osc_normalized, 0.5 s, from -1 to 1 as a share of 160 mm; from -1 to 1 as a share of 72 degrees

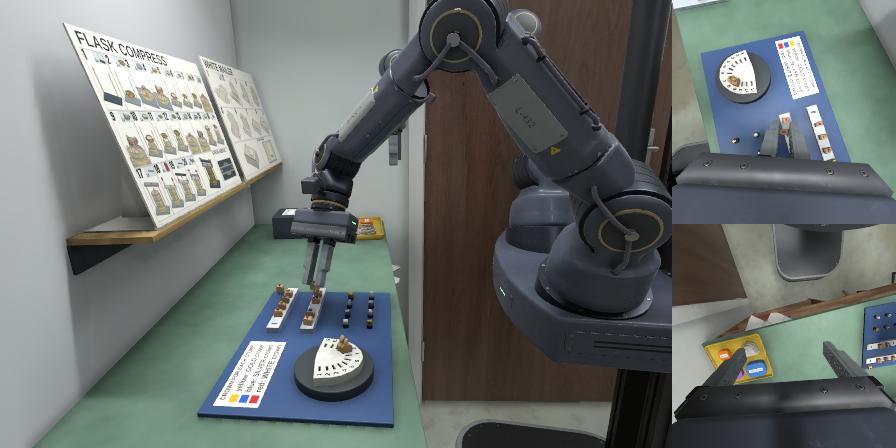R 410 -205 258, 0 0 -100, 0 100 0, 110. L 518 217 97, 12 48 -87, 97 -25 0, 14. Camera 325 804 368, 24 -93 -27, -97 -23 -5

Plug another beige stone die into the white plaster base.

[-0.001, 0.002, 0.001, 0.000, 0.000, 0.000, -1.00, -0.193, 0.341, 0.044, 0.001, -0.001, -0.663, 1.00]
